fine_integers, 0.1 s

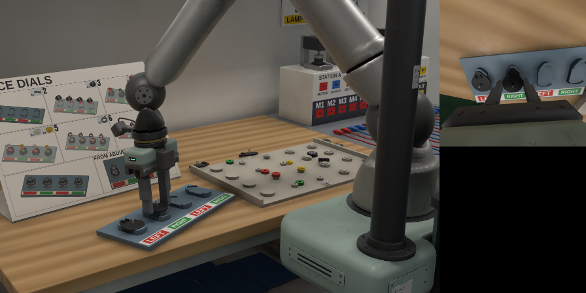R 377 301 43, -7 -3 -100, 35 -94 0, 44. Base. Camera -608 863 507, 77 -56 -29, -59 -81 0
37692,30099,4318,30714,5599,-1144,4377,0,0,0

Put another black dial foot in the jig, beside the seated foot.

37689,30059,4232,30724,5577,-1126,3456,6,1,-3
